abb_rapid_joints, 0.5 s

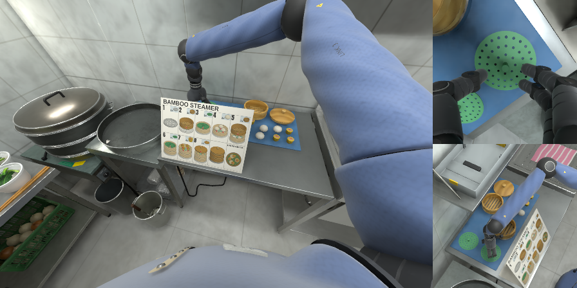R joints 108 6 -120 78 -66 23 46, 869 61 67, 0 0 -100, -43 90 0, 55, tips 0 -41 176, 15 37 178, -15 36 178. Torso joints 666. Base. Camera 136 -7 619, 66 -3 -75, -5 -100 0
MoveAbsJ [107.9,6.2,-120.1,77.9,-66.1,22.9,46.1], vmax, fine, tool0;
g_MoveTo 55.2;
Set_thumb [0.0,-41.1,176.1];
Set_index [15.2,37.0,177.8];
Set_middle [-15.2,36.2,177.6];
Set_torso [666.2];
Set_base [0.0,0.0,0.0];

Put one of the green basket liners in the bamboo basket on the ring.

MoveAbsJ [105.8,6.0,-120.4,77.4,-65.2,21.2,46.1], vmax, fine, tool0;
g_MoveTo 28.3;
Set_thumb [0.0,-27.2,176.5];
Set_index [15.2,23.6,178.3];
Set_middle [-15.2,24.8,178.1];
Set_base [0.0,-0.1,0.0];
